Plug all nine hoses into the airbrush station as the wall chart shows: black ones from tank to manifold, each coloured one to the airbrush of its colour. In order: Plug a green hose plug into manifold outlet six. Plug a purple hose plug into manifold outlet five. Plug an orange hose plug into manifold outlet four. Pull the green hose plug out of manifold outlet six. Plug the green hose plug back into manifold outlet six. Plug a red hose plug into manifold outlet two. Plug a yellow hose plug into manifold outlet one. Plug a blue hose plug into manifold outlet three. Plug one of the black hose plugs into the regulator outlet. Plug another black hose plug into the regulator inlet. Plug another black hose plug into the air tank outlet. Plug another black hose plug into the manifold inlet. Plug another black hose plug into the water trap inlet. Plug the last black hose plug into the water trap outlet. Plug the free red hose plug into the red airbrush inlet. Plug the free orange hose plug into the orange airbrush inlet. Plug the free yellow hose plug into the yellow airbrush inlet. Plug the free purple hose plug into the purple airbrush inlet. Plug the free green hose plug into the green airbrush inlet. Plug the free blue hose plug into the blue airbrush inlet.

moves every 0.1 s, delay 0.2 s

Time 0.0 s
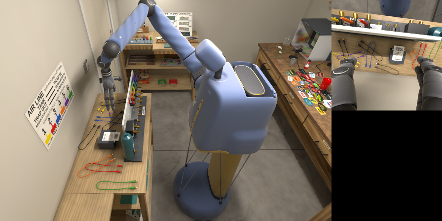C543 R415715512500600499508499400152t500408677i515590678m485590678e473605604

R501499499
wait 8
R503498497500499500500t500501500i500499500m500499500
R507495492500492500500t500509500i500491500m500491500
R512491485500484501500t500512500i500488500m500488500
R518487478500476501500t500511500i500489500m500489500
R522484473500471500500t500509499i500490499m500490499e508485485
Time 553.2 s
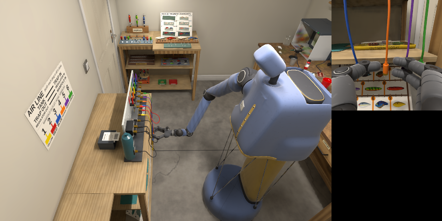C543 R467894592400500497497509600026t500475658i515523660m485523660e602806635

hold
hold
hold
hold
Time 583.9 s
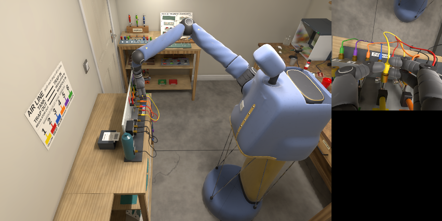C543 R457757568512599494516492402010t500483657i515515659m485516659e540644624

R503497499
R509490499
R519482499
R536480499501500500500e521490517
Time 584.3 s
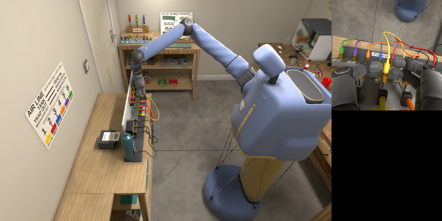C543 R457757568513599494516492402021t500477658i515521660m485521660e540644624

R550484499e528490523
R553494500497501502500e537498536
R550503501492502504500e543514549
R545511504488504504500e546530557
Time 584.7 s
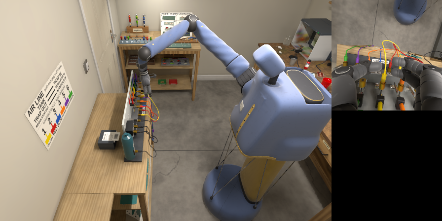C543 R470751569512599495515493401021t500478658i515521660m485521660e549640632

R534518506485507503500e545542556
R525522507483510503500e546549553
R523525507482511502500e548553550
R522532510480515499500e550559547
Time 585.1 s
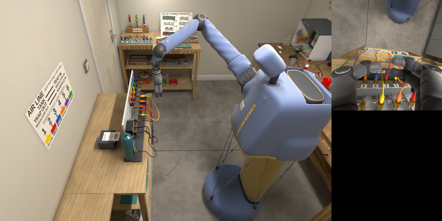C543 R488755571505598480510480403021t500478658i515521660m485521660e567649654

R519541514478521494500e550565542
R515549518477524491500e548565534
R512553519478525489500e545558527
R510555519479525488500e540549520
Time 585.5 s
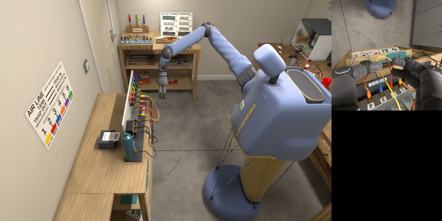C543 R496768575500589454488454412021t500478658i515521660m485521660e586672674

R508556519480524488500
R507558520481524488500
R507558521483523488500
R506558523484522488500
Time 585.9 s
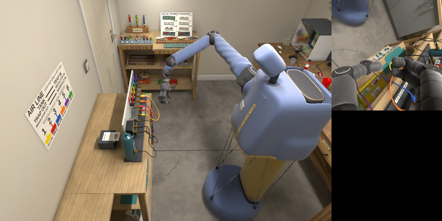C543 R499791582495572431451438438021t500478658i515521660m485521660e602692683

R504555523486521490500e509519502
R502552523488520491500
R500547523489518493500
R500546523490517494500
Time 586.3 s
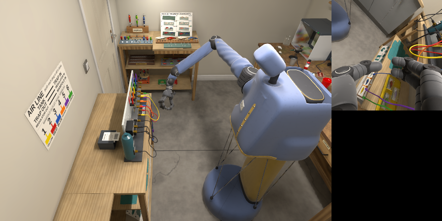C543 R500812590486559420428439467020t500478658i515521660m485521660e608703685

R499542522491516495500
R498540521492516496500
R497538520493515497500
R496535520493515499500e486524494
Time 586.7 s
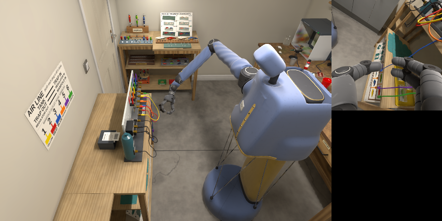C543 R499834600471548417416446498020t500478658i515521660m485521660e606711684

R496534520493515499500
R495533519493514499500
R495533519493514500500
R495531518493514501500
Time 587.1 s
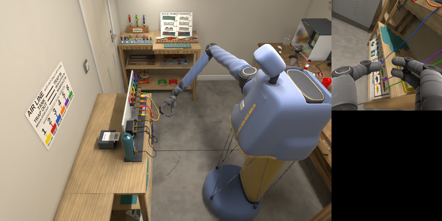C543 R496849609456541420415451521020t500478658i515521660m485521660e602720682

R496530518494514501500
R496530517493515501500e491541487
R496530516493516501500
R496529515492516502500
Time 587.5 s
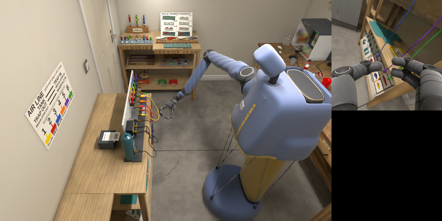C543 R493862617443534425420455541020t500478658i515521660m485521660e599733679

R495529515492516502500
R495530514491517502500
R494531513490520503500
R494532512489522503500e504560472
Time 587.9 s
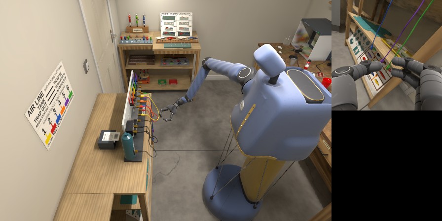C543 R489874624428525435431460561020t500478658i515520660m485521660e597750673

R492534511487524503500e504564466
R490536510483528504500e506571457
R489535506482529504500e512571454
R490530502483527504500e518564456
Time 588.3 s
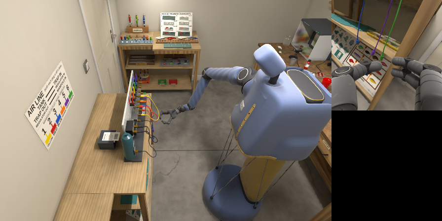C543 R485887630412514455453471583020t500478658i515520660m485521660e599772663

R492523501485523503500e520553461
R495517500489518502500e518541468
R497511500493512501500e513528477
hold
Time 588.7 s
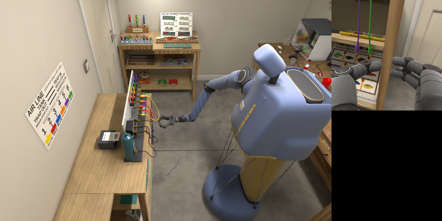C543 R480899633401503486486494599020t500478658i515520660m485521660e605796647

R501501499499503500500
hold
hold
hold
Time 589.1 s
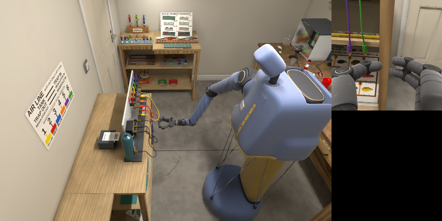C543 R479903633400502496496500600020t500478658i515520660m485521660e609802642

R497494490501500502500t500497500i500503500m500502500e502508492
R494490479501500504500e505513488
R492488470501500506500m500502500e508517484
R490487468501500506500e509520481
